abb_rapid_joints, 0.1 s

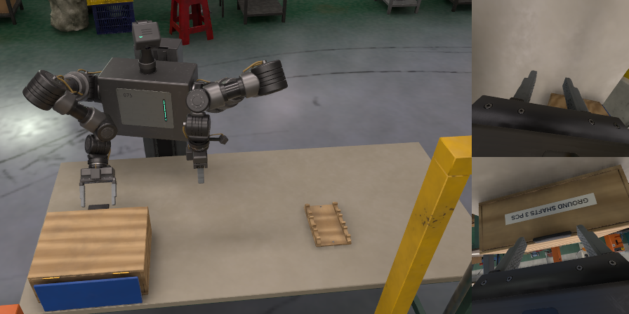R joints 122 -1 -128 137 -67 -47 35, 508 -80 134, 75 18 -63, -23 97 0, 93. L joints 138 39 -119 130 -70 30 100, 407 266 221, 0 0 -100, 97 23 1, 49. Torso joints 642. Base. Camera 1569 520 1259, -77 -9 -63, -12 99 1
T_ROB_R: MoveAbsJ [121.9,-1.3,-128.2,136.7,-67.5,-47.0,34.6], vmax, fine, tool0;
T_ROB_R: g_MoveTo 93.0;
T_ROB_L: MoveAbsJ [138.5,39.0,-118.8,129.9,-69.7,30.1,100.2], vmax, fine, tool0;
T_ROB_L: g_MoveTo 49.1;
Set_torso [642.3];
Set_base [0.0,0.0,0.0];

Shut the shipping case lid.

T_ROB_R: MoveAbsJ [125.4,-1.7,-126.9,140.5,-68.2,-44.3,38.3], vmax, fine, tool0;
T_ROB_R: g_MoveTo 95.1;
T_ROB_L: MoveAbsJ [138.5,38.9,-118.8,129.9,-69.7,30.2,100.3], vmax, fine, tool0;
